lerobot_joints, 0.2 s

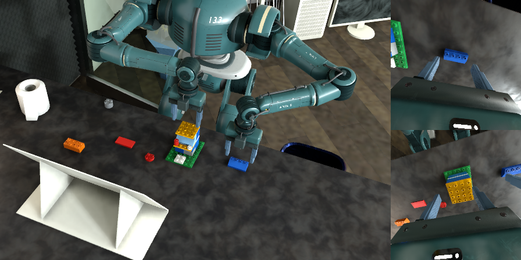R joints 91 5 -89 99 -89 91 -86, 360 65 129, 0 0 -100, 0 100 0, 75. L joints 84 66 -96 122 82 -82 -123, 375 267 58, 0 0 -100, 0 100 0, 76. Torso joints 285. Base. Camera 1390 462 1169, -67 -24 -70, -37 93 4
{"right_j1.pos": 90.7, "right_j2.pos": 5.0, "right_j3.pos": -89.5, "right_j4.pos": 99.0, "right_j5.pos": -89.2, "right_j6.pos": 90.5, "right_j7.pos": -85.7, "right_grip.pos": 68, "left_j1.pos": 83.8, "left_j2.pos": 65.7, "left_j3.pos": -95.7, "left_j4.pos": 121.6, "left_j5.pos": 81.7, "left_j6.pos": -81.7, "left_j7.pos": -123.2, "left_grip.pos": 69, "t1.pos": 284.9, "forward.pos": 0.0, "left.pos": 0.0, "turn_left.pos": 0.0}

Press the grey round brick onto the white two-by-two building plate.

{"right_j1.pos": 91.2, "right_j2.pos": 12.2, "right_j3.pos": -88.8, "right_j4.pos": 107.1, "right_j5.pos": -88.4, "right_j6.pos": 91.1, "right_j7.pos": -77.3, "right_grip.pos": 68, "left_j1.pos": 82.8, "left_j2.pos": 65.4, "left_j3.pos": -96.1, "left_j4.pos": 121.4, "left_j5.pos": 80.5, "left_j6.pos": -80.7, "left_j7.pos": -122.9, "left_grip.pos": 69, "t1.pos": 284.9, "forward.pos": -0.1, "left.pos": -0.1, "turn_left.pos": 0.0}
